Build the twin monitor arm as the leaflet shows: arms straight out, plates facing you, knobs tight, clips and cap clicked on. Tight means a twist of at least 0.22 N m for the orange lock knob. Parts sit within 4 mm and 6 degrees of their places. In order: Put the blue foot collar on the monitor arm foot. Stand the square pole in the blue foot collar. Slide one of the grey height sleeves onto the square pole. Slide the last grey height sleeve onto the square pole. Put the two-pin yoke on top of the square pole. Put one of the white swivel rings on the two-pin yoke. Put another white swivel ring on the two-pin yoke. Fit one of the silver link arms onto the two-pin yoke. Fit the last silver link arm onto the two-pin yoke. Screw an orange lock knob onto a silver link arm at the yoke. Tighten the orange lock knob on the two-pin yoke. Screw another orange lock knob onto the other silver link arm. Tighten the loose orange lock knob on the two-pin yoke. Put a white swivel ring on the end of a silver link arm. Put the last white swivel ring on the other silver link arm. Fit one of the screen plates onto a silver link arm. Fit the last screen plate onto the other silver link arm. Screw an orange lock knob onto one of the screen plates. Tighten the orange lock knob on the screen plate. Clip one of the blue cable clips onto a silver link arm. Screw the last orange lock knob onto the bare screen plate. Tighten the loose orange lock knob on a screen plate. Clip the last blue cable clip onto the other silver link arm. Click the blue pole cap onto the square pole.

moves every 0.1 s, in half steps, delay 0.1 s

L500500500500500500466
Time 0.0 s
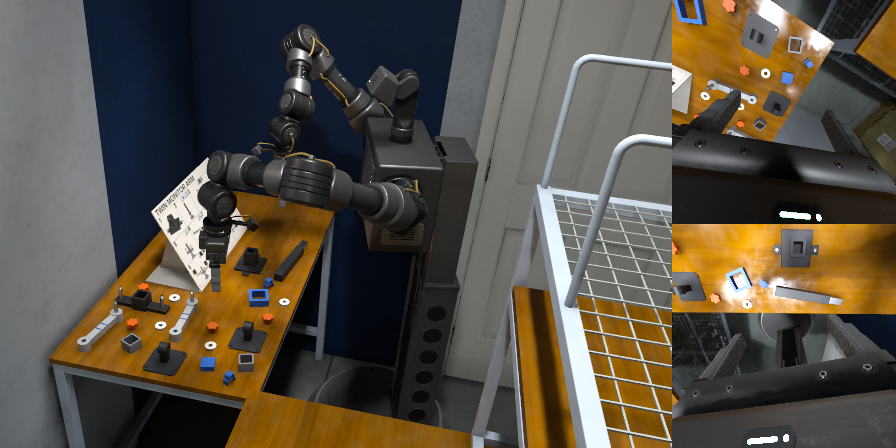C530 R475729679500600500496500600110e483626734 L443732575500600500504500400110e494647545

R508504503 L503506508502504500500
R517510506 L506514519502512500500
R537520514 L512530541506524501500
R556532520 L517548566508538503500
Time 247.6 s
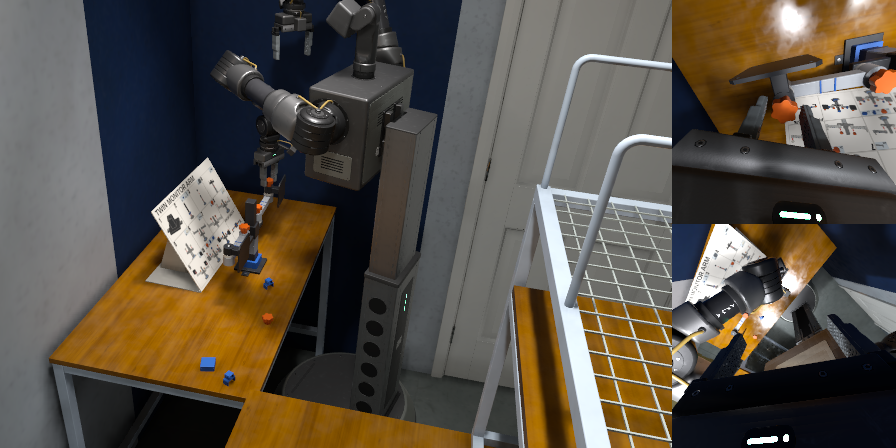C530 R476636739500600500577500564110e530567780 L459751745500600500443500418044e434641705

L500500498500436500500
L500500500500402500500
L500500500500388500500
L500500500500384500500
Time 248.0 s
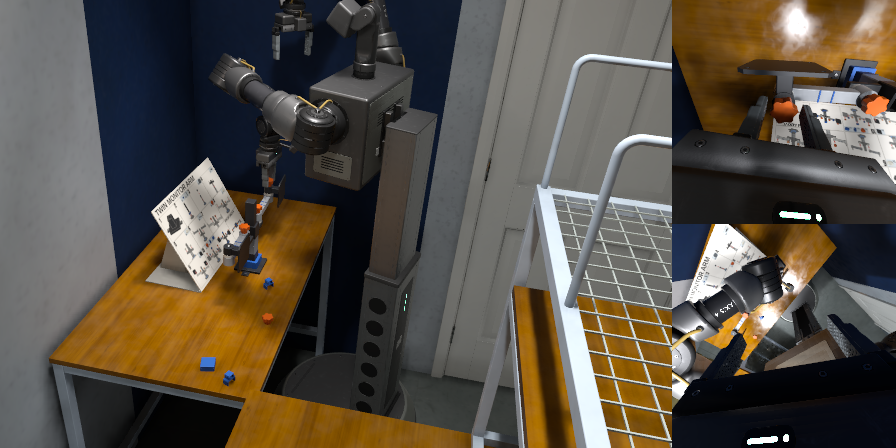C530 R476636739500600500577500564110e530567780 L459751745500600500475500403044e432644704

L500500500500384500500
L500500500500386500500
L500500500500386500500
L500500500500384500500
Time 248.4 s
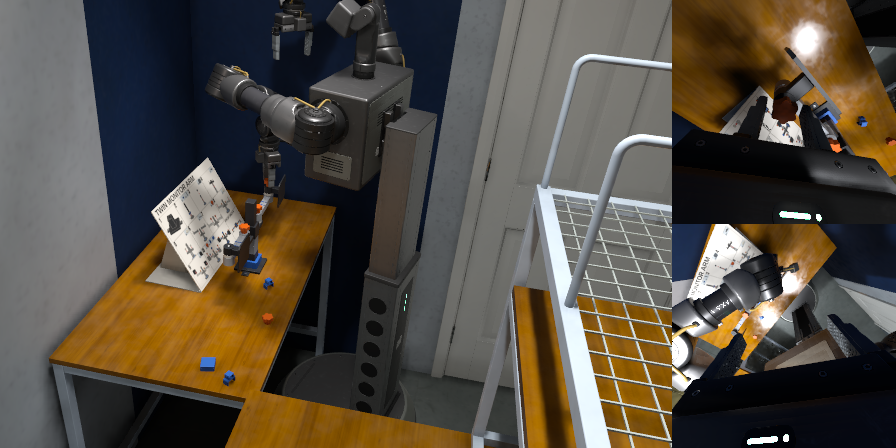C530 R476636739500600500577500564110e530567780 L459751745500600500549499413044e429650701

L502500500500384500500
L500500500500384502500
L500500500500386502500
L500500500500384500500e498508498
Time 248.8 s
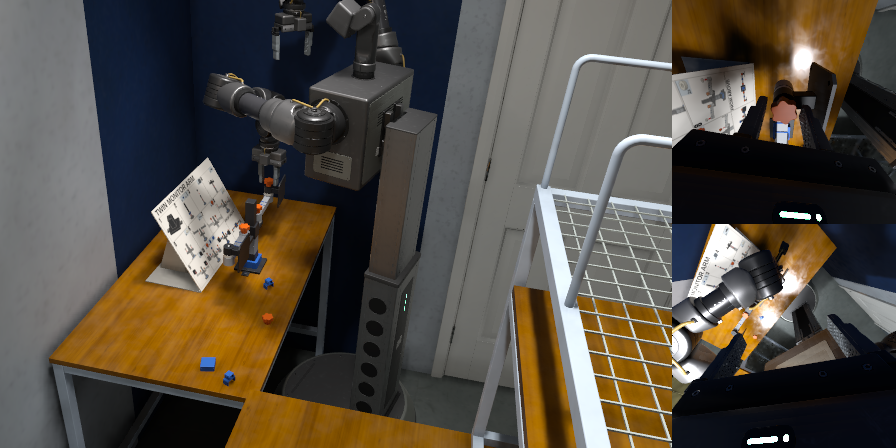C530 R476636739500600500577500564110e530567780 L459751745500600500596500472044e427656700

L500500500500384500500e500500500
L500500500500384500500e500498500
L502502498500384500500e500498500
L500498500500384500500
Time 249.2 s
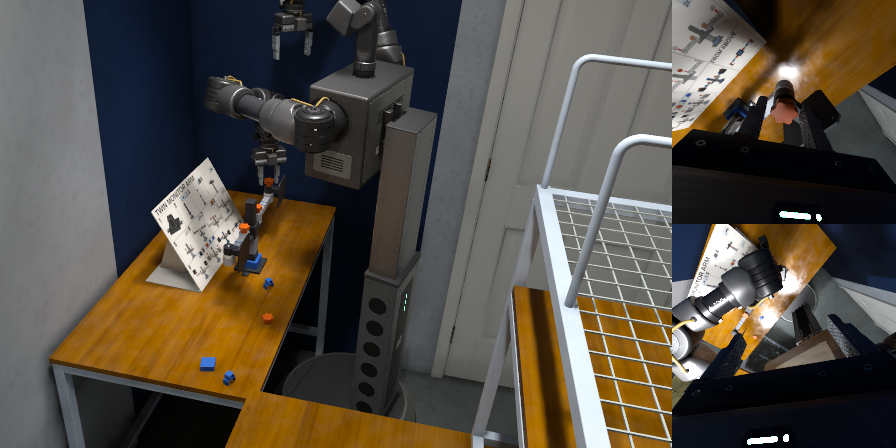C530 R476637739500600500577500564110e530567781 L459751745500600500588500547044e427658699

L500498500500384500500e502498504
L500500500500384500500
L500500498500384500500e502494504
L500500500500384500500e500500500
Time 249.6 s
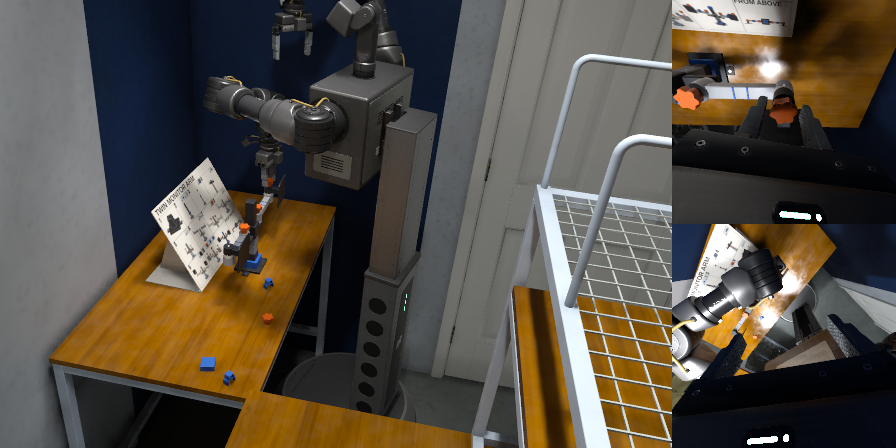C530 R476636739500600500577500564110e530567781 L459751745500600500530500595044e427658699

L500500500500384500500e502494502
L502500500500384500500e502498502
L500500500500384500500
L500500500500384500500e500500500
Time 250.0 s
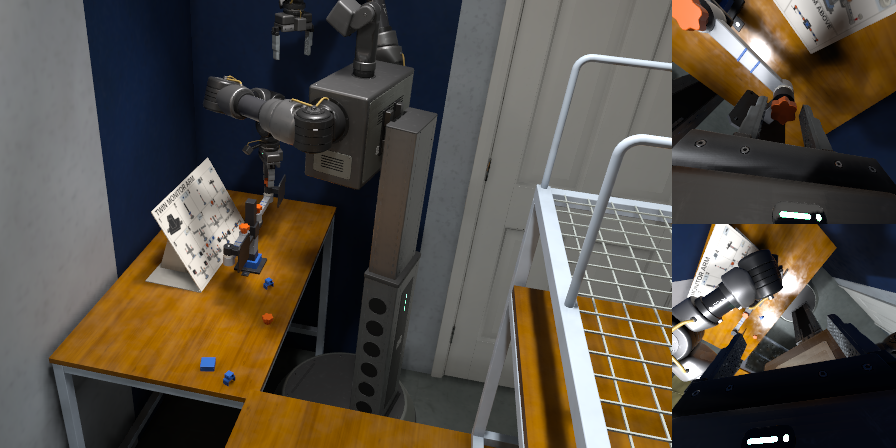C530 R476636739500600500577500564110e530567781 L459751745500600500455500589044e427657699

L500500500500382500500e502500502
L500500498500394500500e502492502
L500500500500414498500e500496502
L500500500500444498460
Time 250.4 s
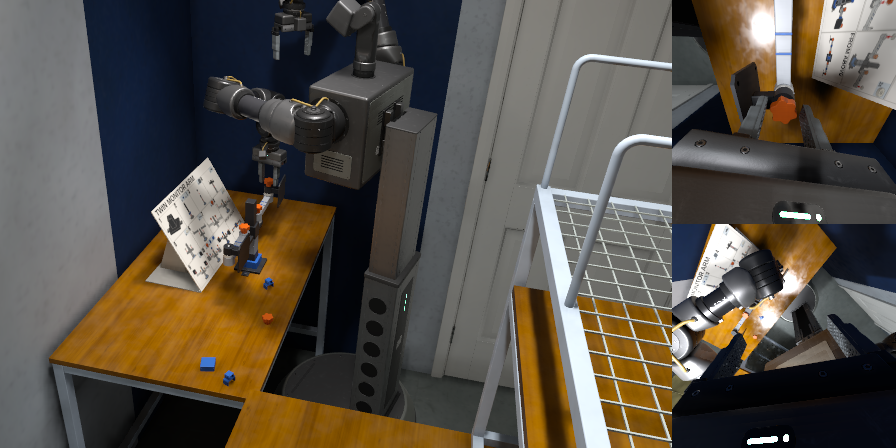C530 R476636739500600500577500564110e530567781 L459751745500600500406500534044e427658699

L500498500500472500460
L500498498500492500460
hold
hold
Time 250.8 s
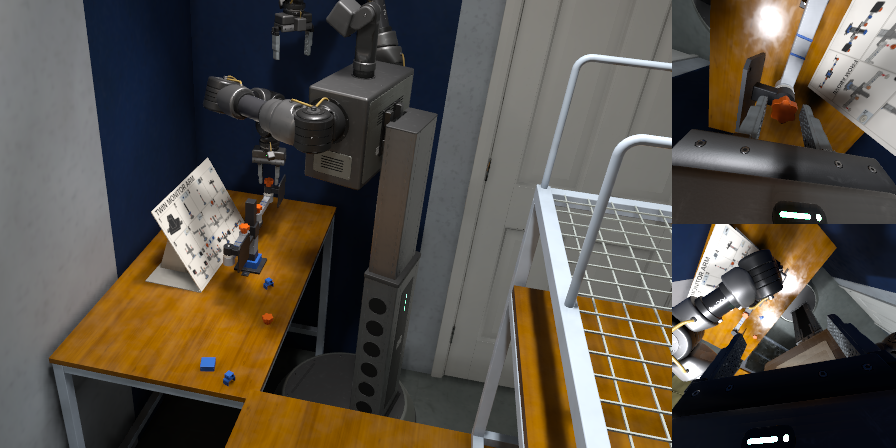C530 R476636739500600500577500564110e530567781 L459751745500600500400500509044e427658699

L500500500500500500460
hold
hold
L500500500500524500500
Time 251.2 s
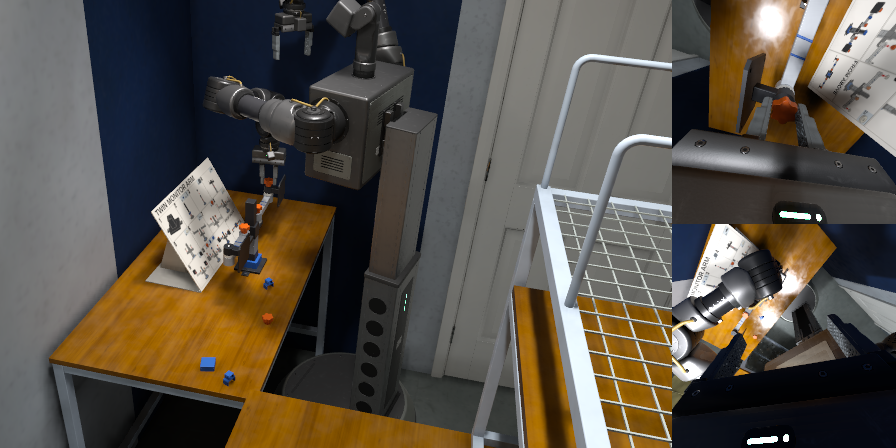C530 R476636739500600500577500564110e530567781 L459751745500600500400500509032e427658699

L500500500500564500500e505478507
L500500500500598500500
L500500500500612500500
L500500500500616500500
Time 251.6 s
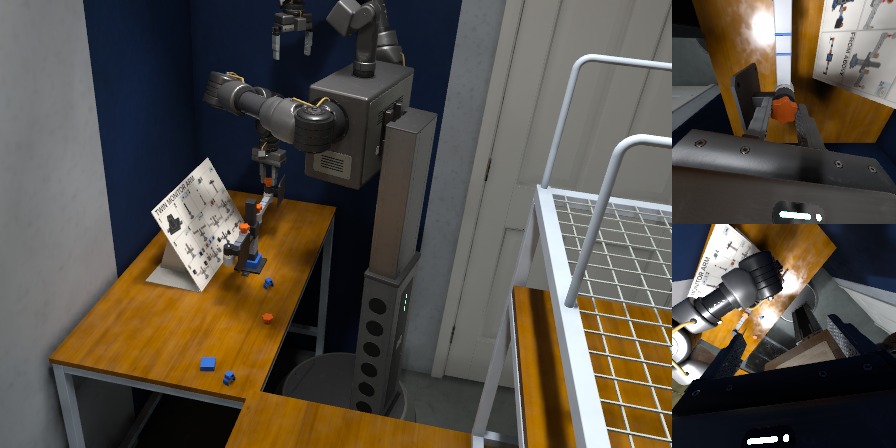C530 R476636739500600500577500564110e530567781 L459751745500600500414500551032e428655700

L500500500500616500500
L500500500500616500500e513464511
L500500500502616500500
L500500500502616500500e504486502
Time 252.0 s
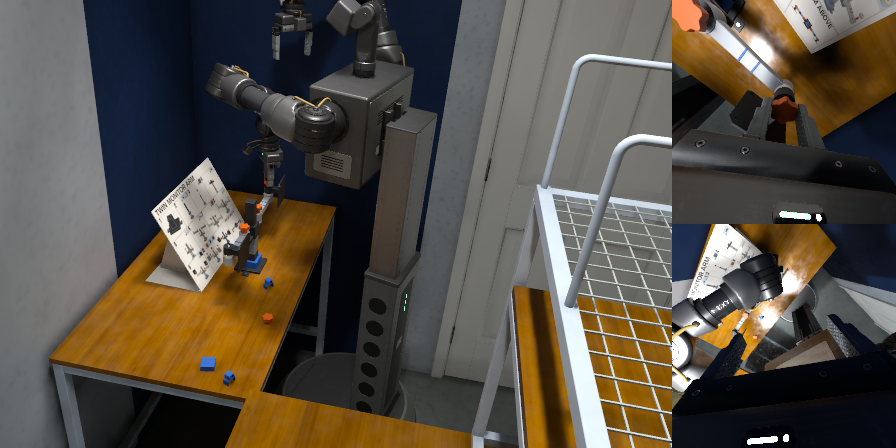C530 R476636739500600500577500564110e530567781 L459751745500600500474501596032e430649702

L500500500502616500500
L500500500502616500500e498506498
L500500500502616500500
L500500500502616500500e494508495
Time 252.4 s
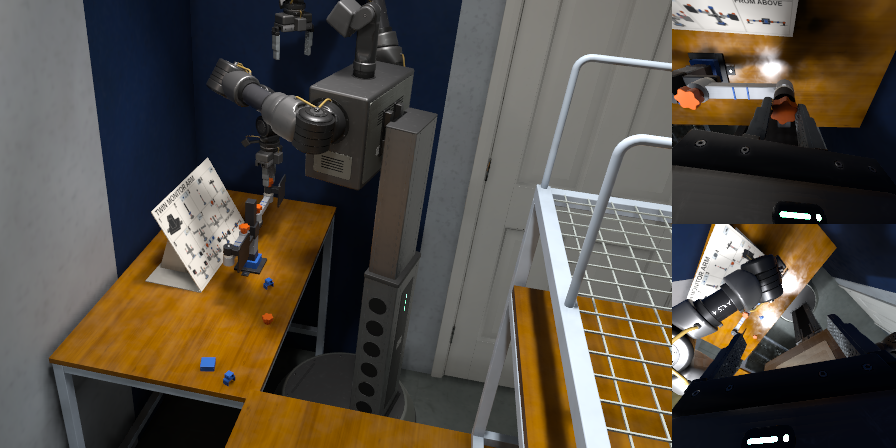C530 R476636739500600500577500564110e530567781 L459751744500600500548500588032e431647703

L500500500502616500500
L500502500500616500500e492508495
L500502500500616500500
L500502500500616498500e496502498
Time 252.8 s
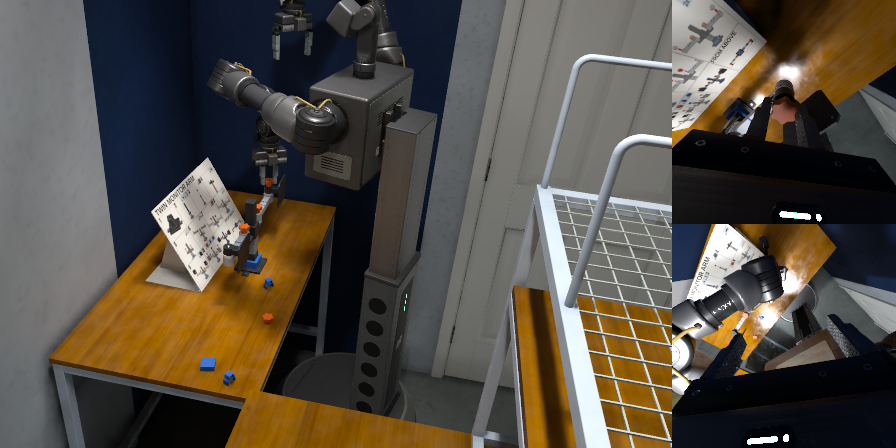C530 R476636739500600500577500564110e530567780 L459751745500600500596500528032e431647703

L500500500500616498500
L500500500502616498500e494502495
L500500500502616498500e498502498
L500500500500616498500e494510495
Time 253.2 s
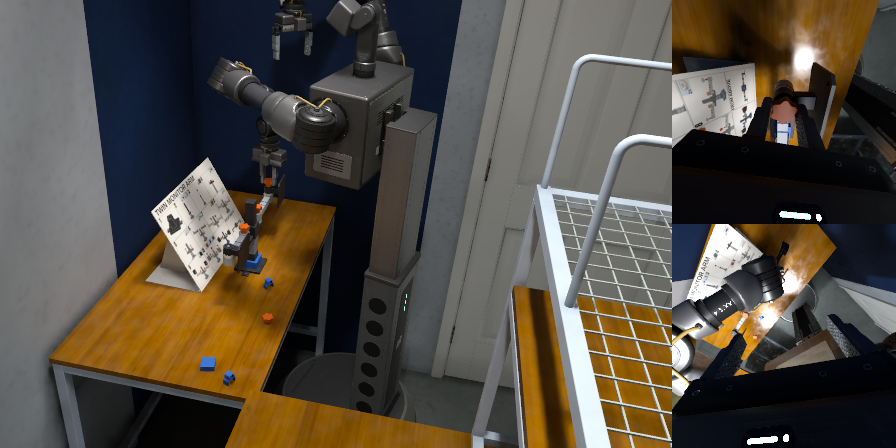C530 R476636739500600500577500564110e530567781 L459751745500600500589500454032e431646703

L500500500500618500500
L500500500500606500500e496500498
L500500500500586500500e496506498
L500500500500570498500
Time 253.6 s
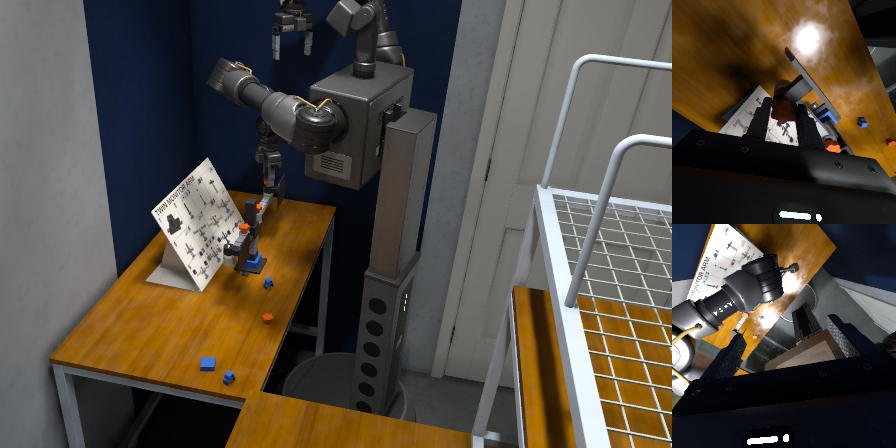C530 R476636739500600500577500564110e530567781 L459751745500600500535500406032e431646703

L500500500500564498500
L500500500500550500500
L500500500500530500500
hold
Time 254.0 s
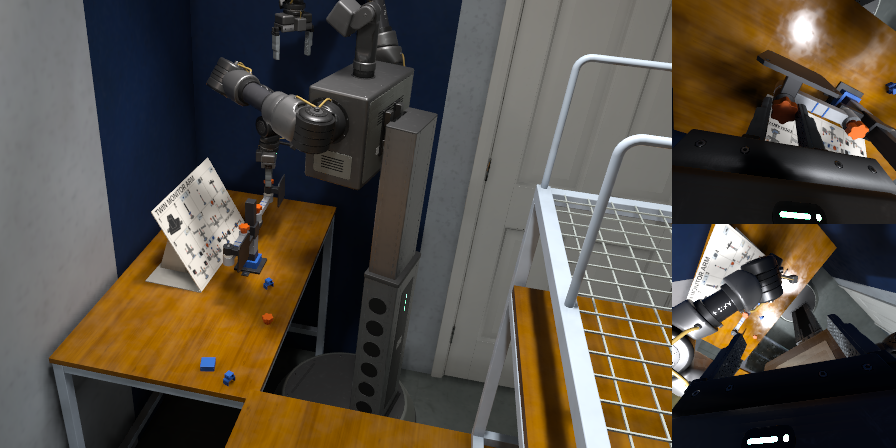C530 R476636739500600500577500564110e530567781 L459751745500600500499500400032e431646703

hold
hold
L498500500500502500510
hold
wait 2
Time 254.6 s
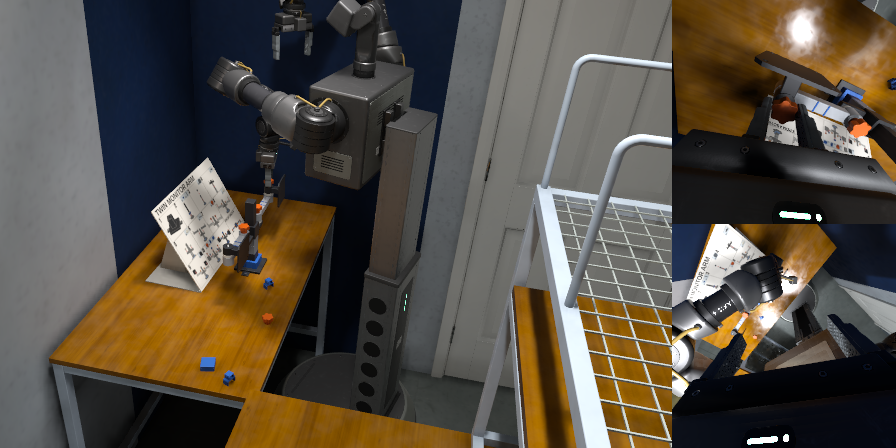C530 R476636739500600500577500564110e530567781 L459751745500600500497500400032e431646703

hold
hold
L502490500
L500474500
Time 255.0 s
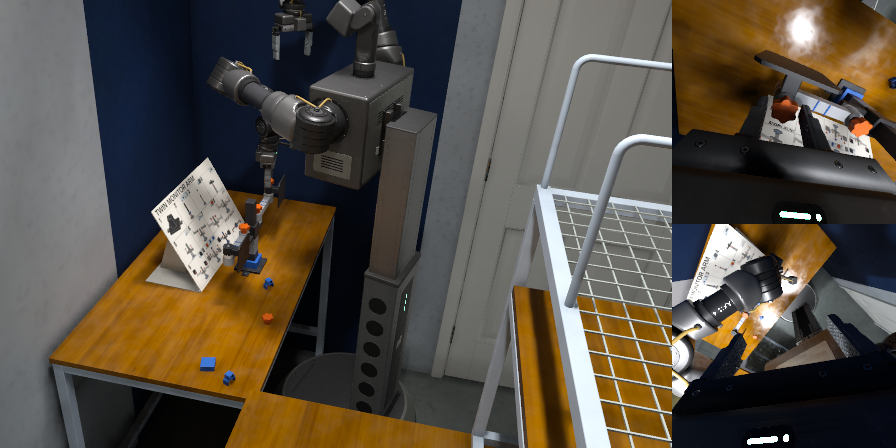C530 R476636739500600500577500564110e530567781 L459751745500600500496500400042e431646703

L492450497500498500500
L479428490500494500500
L448430476500486500500
L410456458500476500500
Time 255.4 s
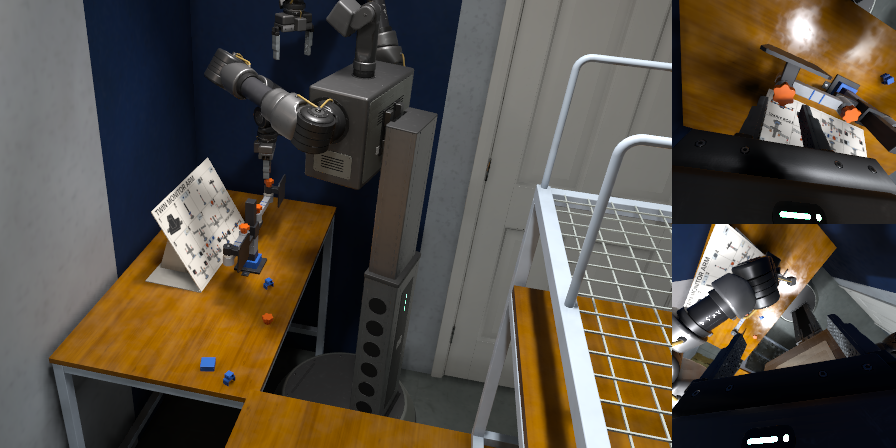C530 R476636739500600500577500564110e530567781 L457741744500600500499500400042e430639700

L381484445500468500500
L369496442500466500500
L369498442500466500500
L375498445498468500500
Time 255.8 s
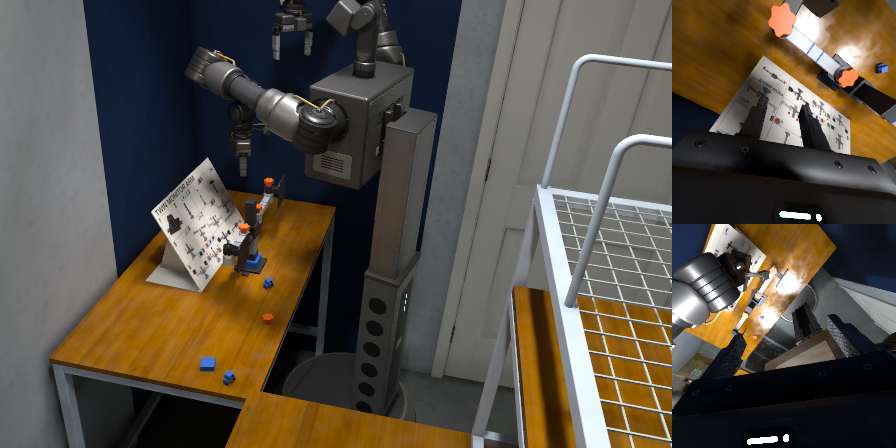C530 R475636739500600500577500564110e530567781 L434737733500600500519500402042e419634686

L398498453498472500500
L427498468500480502500
L458498481500488502500
L481500492
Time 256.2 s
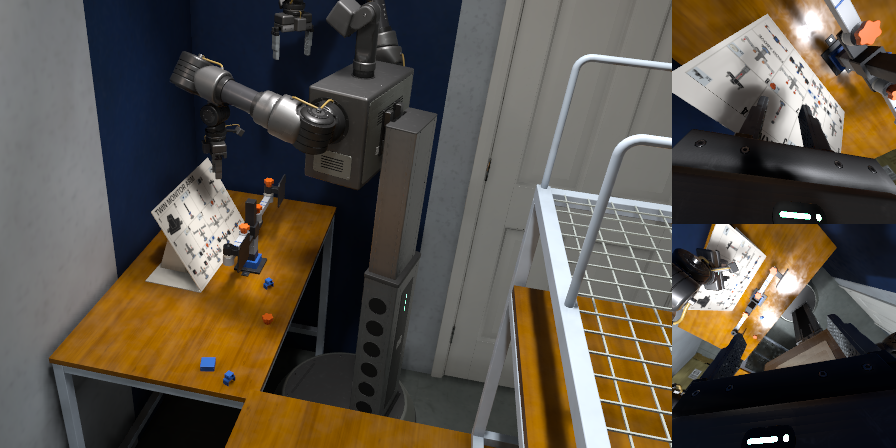C530 R475636739500600500577500564110e530567781 L417736725500600500534500406042e412635673

hold
hold
hold
B499500501
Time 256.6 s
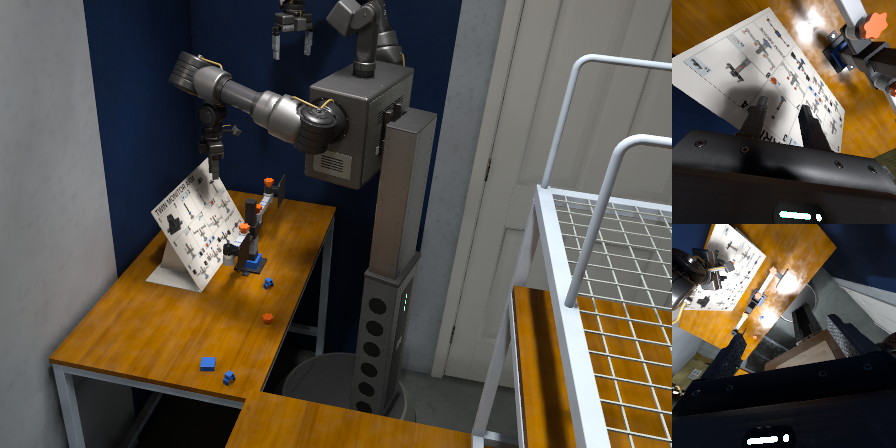C530 R476636739500600500577500564110e530567781 L415737724500600500536500407042e411635672

B494500510
B483500526
B471499545
R509496489 L507494491 B462498560
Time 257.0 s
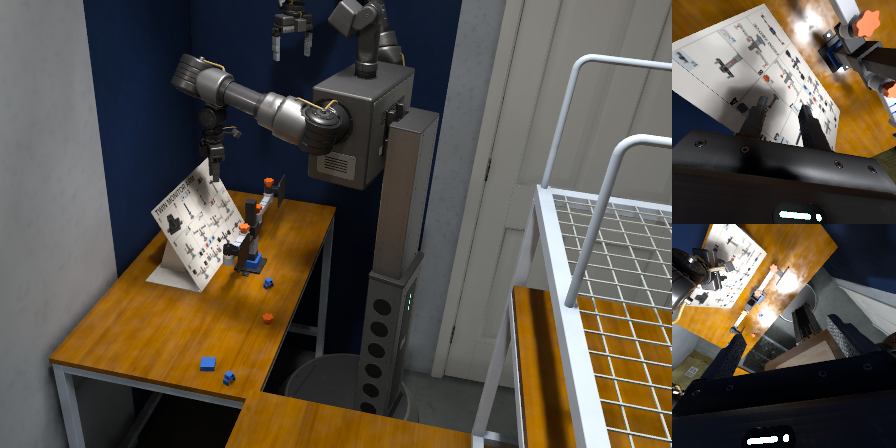C530 R476637736500600499574500567110e530567779 L417737718500600499540499408042e414635668

B457497568
R509496487 B456497567
B459497562
B467498550
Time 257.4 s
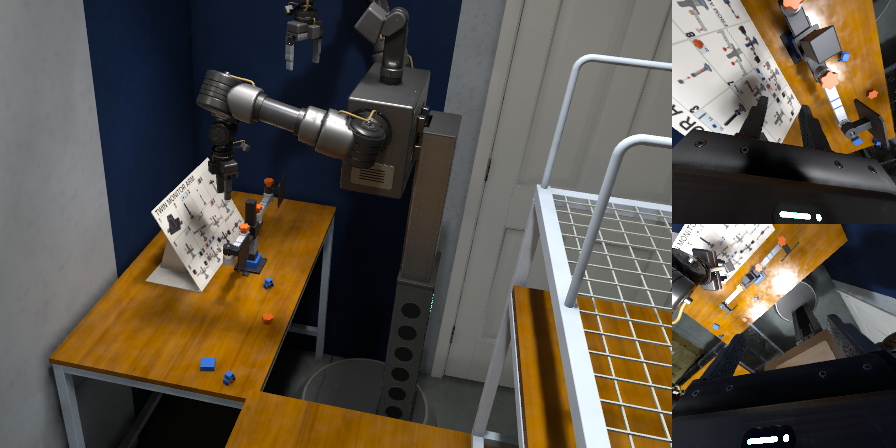C530 R487636713500600500560500580110e529567769 L431736685500600500557500418042e435635638

B478499534
B490499515
R491502507 L493504507
hold
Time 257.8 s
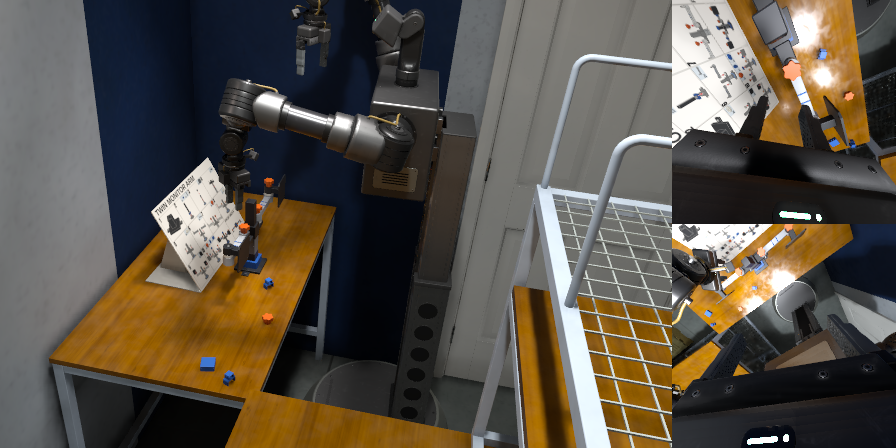C530 R492636706499600500553500585110e529567763 L439736674500600500564500423042e450635623

hold
R502500500
hold
hold
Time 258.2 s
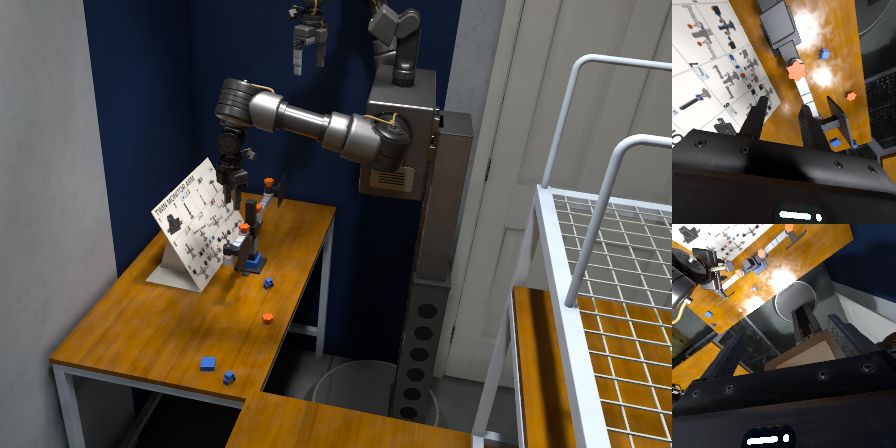C530 R490636707500600500553500585110e529567763 L437737675500600500563500423042e450635623

hold
hold
L499502486500494500492 B500500500
L504500464500484500500
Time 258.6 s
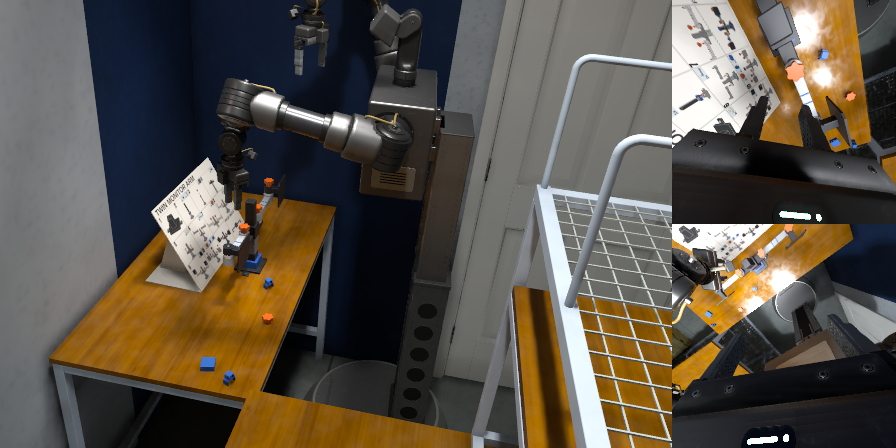C530 R491636707500600500553500585110e530567763 L438736675500600500564500423042e450635624

L508498428500468500500
L511500399500456500500
L511502374500446500500
L512502365500440500500
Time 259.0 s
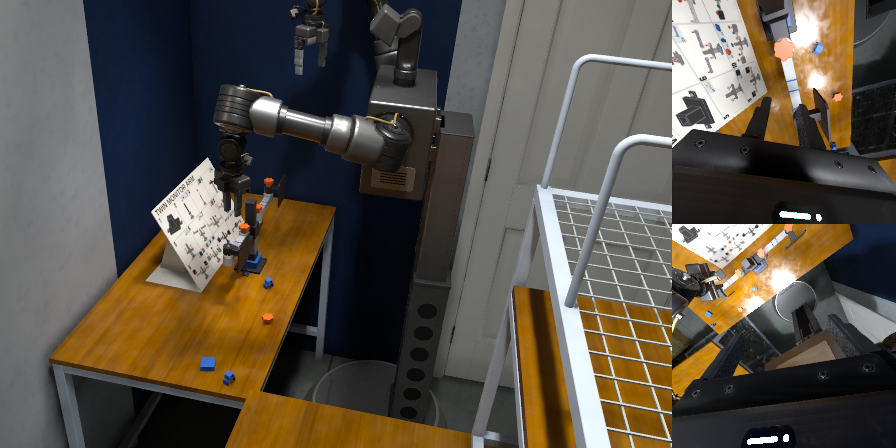C530 R491636707500600500553500585110e529567764 L439736660500600500579500439034e449635612

L512504363500438500500
L514508365500438500500e530506372
L514518367500440500500e535514379
L516526369500440500500e543522378
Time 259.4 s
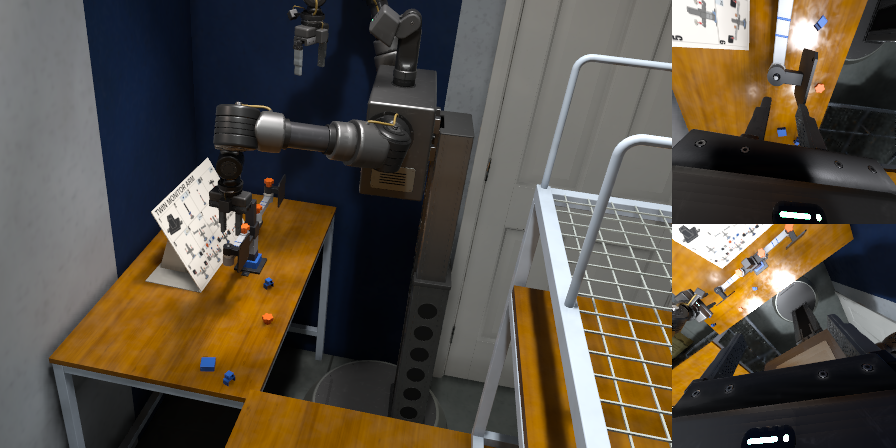C530 R491636707500600500553500585110e529567764 L442738634500600500597500476034e453636586

L514536371500442498500e549548380
L514546371500442498500e557554383
L511554374498444500500
L511564380498446500500e560554408
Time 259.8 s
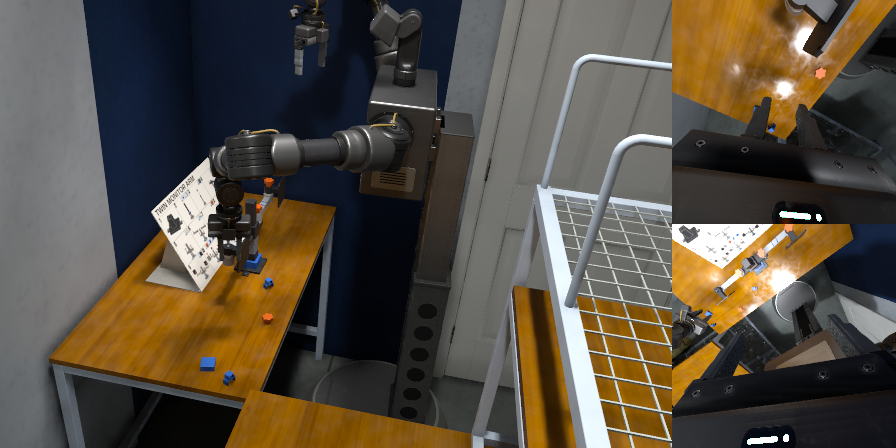C530 R491636707500600500553500585110e529567764 L445745609500600500599500515034e463643563

L512572387498448500500e561566418
L512578391500450500500e559560432
L511580393500452502500
L510582390500452502500
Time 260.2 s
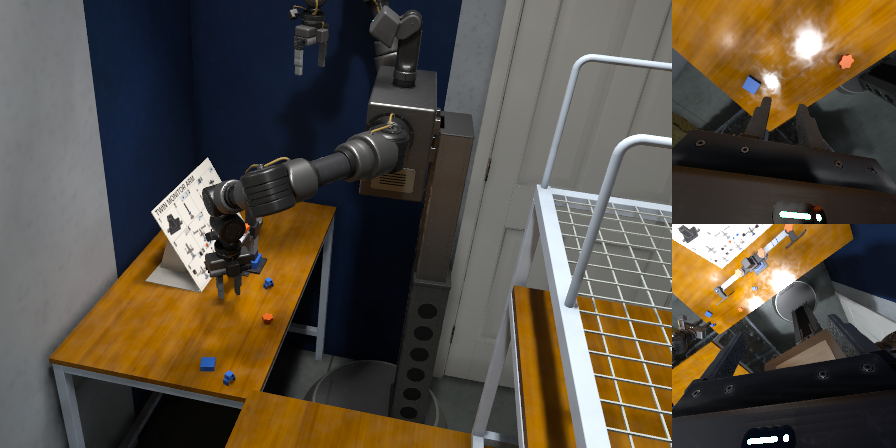C530 R491636707500600500553500585110e530568763 L447759587501600500588499548034e474655547

L509582392500452502500
L509582394500452500500
L510580403500456500500
L509576412500462500500
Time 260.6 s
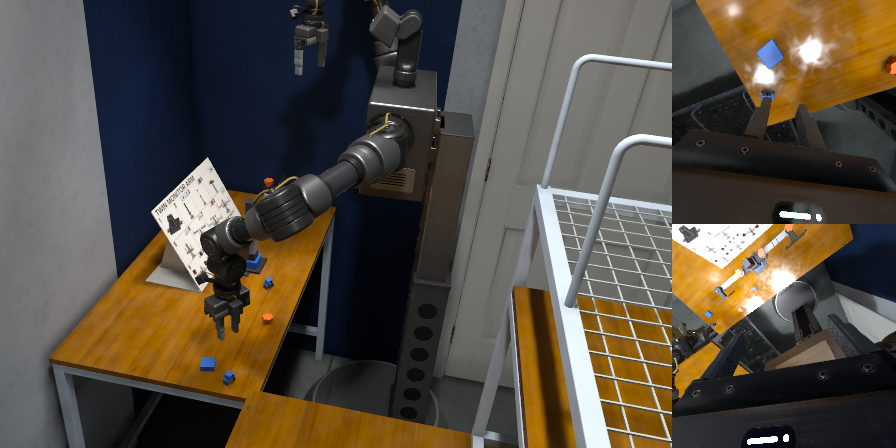C530 R491636707500600500553500585110e530567763 L449775566501600500568499574034e484663539

L506562444498476502500
L503546476498488502500
L500526498
hold
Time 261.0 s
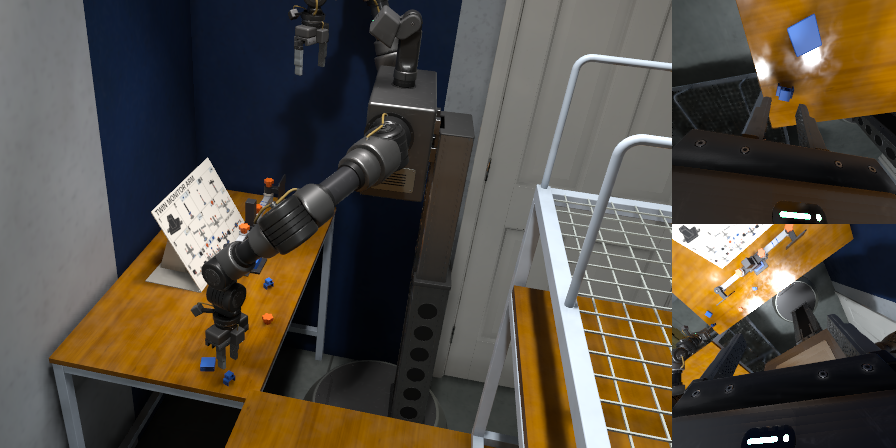C530 R491636707500600500553500585110e530567763 L450787556500600500556500583034e486670538

L500500502
L500500500
hold
L500506500
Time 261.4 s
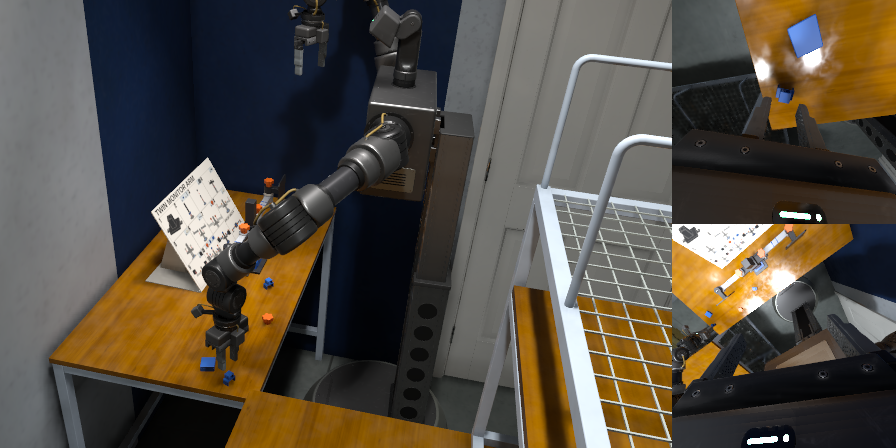C530 R491636707500600500553500585110e530567763 L450788556500600499556500583034e486671539

L500516502
L502530502
L502546500502500500500
L502550500
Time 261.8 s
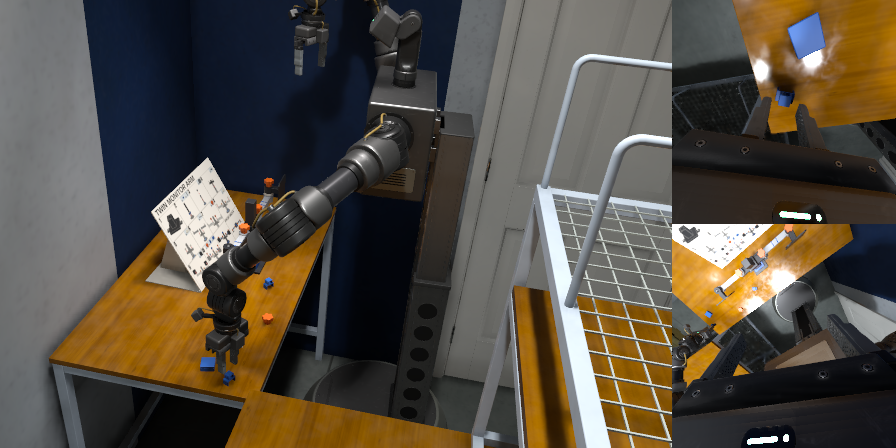C530 R491636707500600500553500585110e530567763 L450792556500600500556500583034e485672540

L502540500
L500524500500500500466
hold
L500502502
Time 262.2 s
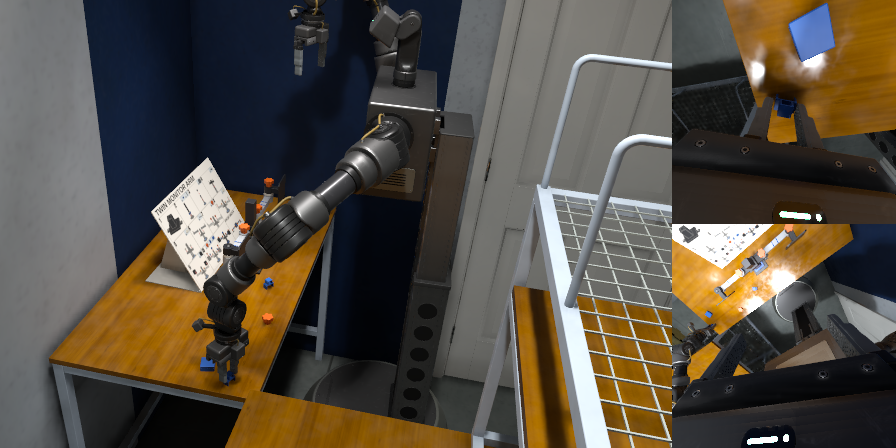C530 R491636707500600500553500585110e530567763 L450799556500600500556500583023e483678543

hold
hold
hold
L500492500
L500476500
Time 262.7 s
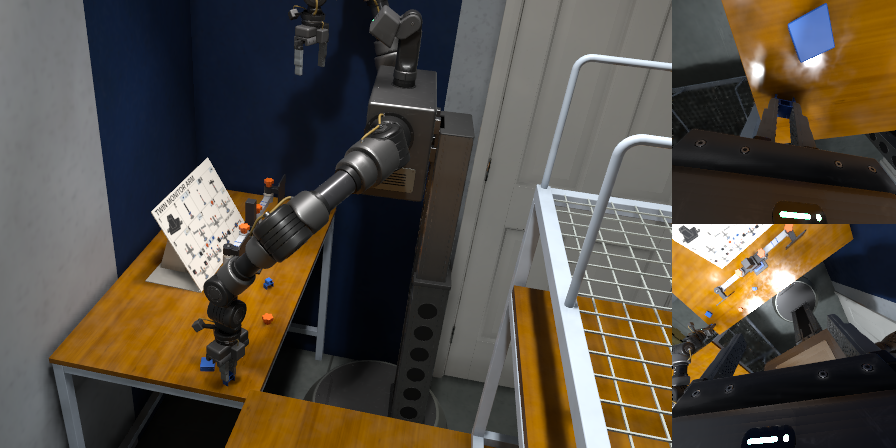C530 R491636707500600500553500585110e530567763 L450799556500600500556500583017e483678543

L495450510504504504500
L487422527511510509500
L474406556520520516500
L461404582528530521500
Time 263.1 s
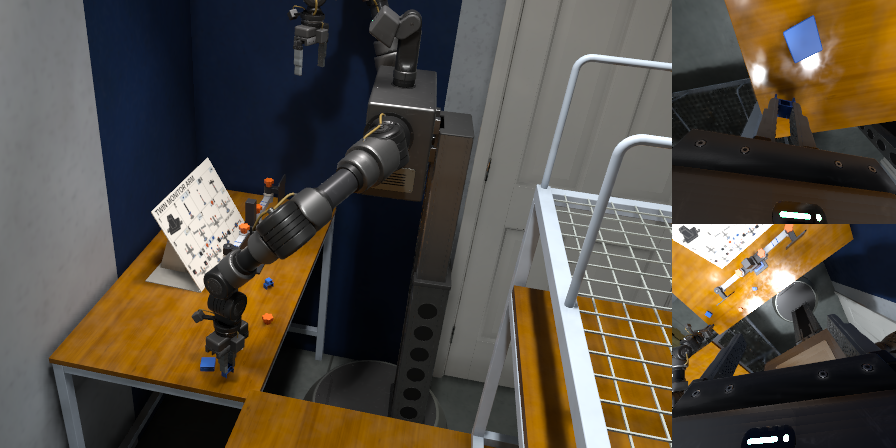C530 R491636707500600500553500585110e530567763 L449790558497600503558499581017e486672539

L455408602530536523500
L454410610526538523500
L460412612520540520500
L466414615512540517500
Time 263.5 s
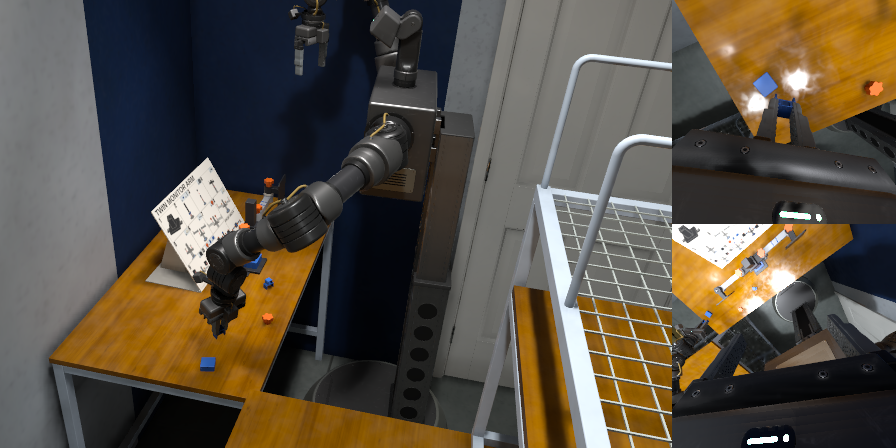C530 R491636707500600500553500585110e530567763 L441772576486596522575496566017e491665534

L474418616507542513500
L480420617499542508500
L484424617496542504500
L487430619490544501500e416458574
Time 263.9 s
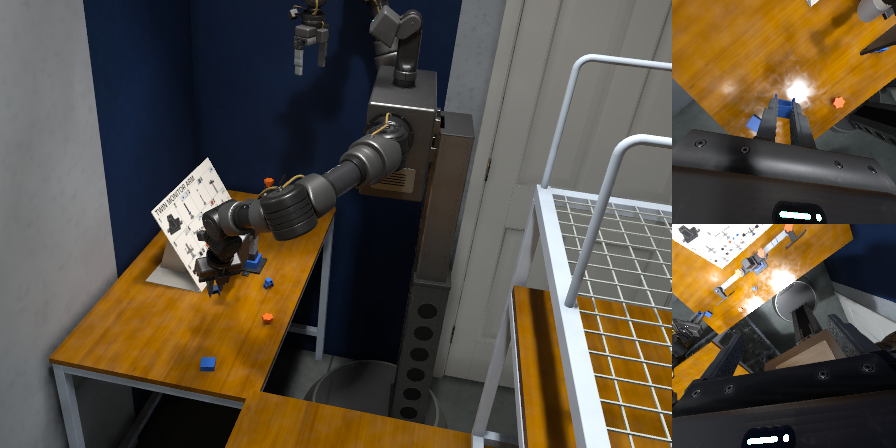C530 R491636707500600500553500585110e530567763 L435756598484594532590501543017e485660538

L493436622486546497500e406450593
L499442625483546494500
L507454625479544492500
L515464628477544492500
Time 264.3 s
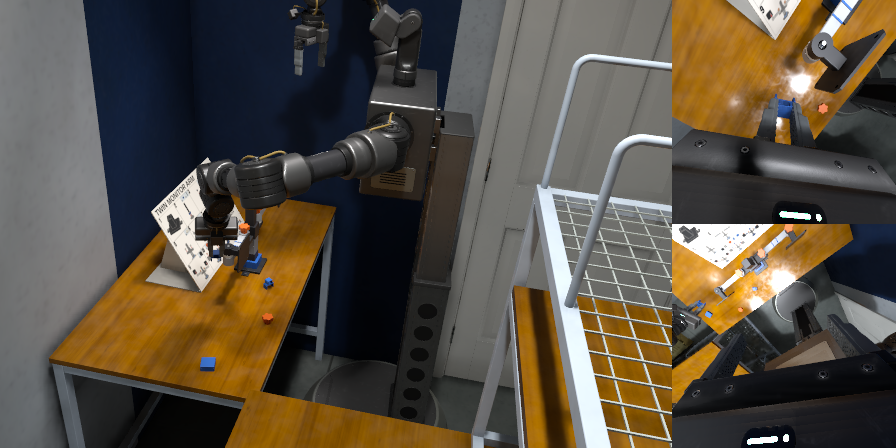C530 R491636707500600500553500585110e529567763 L434743621494596527599502514017e468652555

L521486629475540491500
L529510626474536495500
L532540614476528501500
L534566594479518510500e470530648
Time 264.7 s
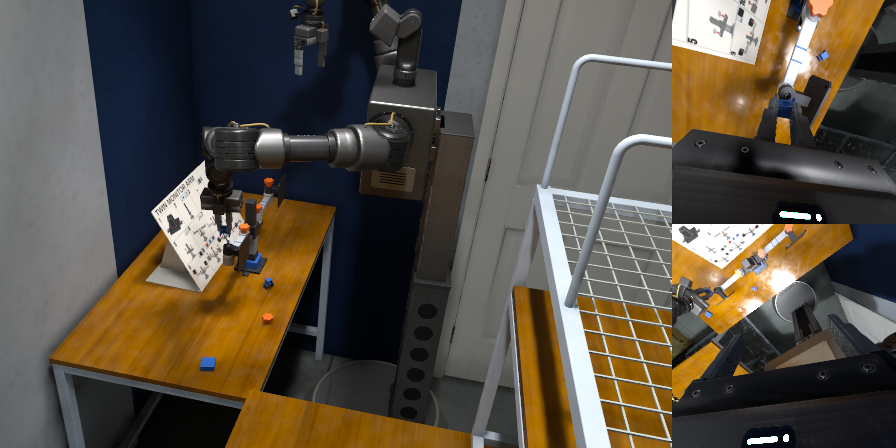C530 R491636707500600500553500585110e529567763 L437740646505599511599497487017e452647585

L527574565485510510500
L515562532493504507500
L505540507
hold
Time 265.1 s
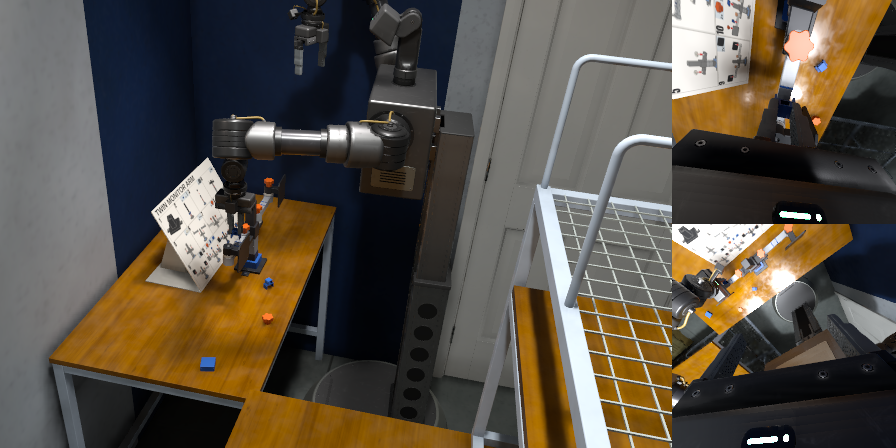C530 R491636708500600500553500585110e529567764 L442752660500600499598499478017e448653607

L500504498
L500500500
hold
hold
